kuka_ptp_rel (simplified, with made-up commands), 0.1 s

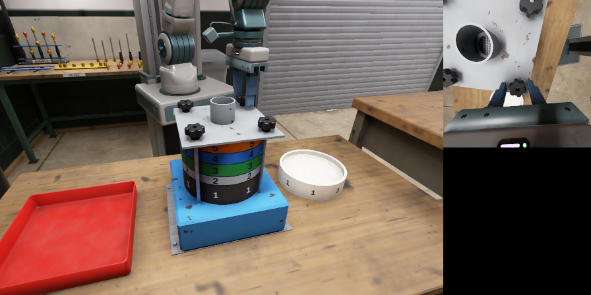R joints -4 17 -8 114 3 49 91, 496 -23 274, 0 -1 -100, -99 11 0, 45. Torso joints 544. Base. Camera 943 -386 461, -72 48 -50, 55 83 1

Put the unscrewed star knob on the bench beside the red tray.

PTP_REL {A1 -1.99, A2 0.22, A3 -2.33, A4 -0.21, A5 0.85, A6 0.30, A7 11.53}
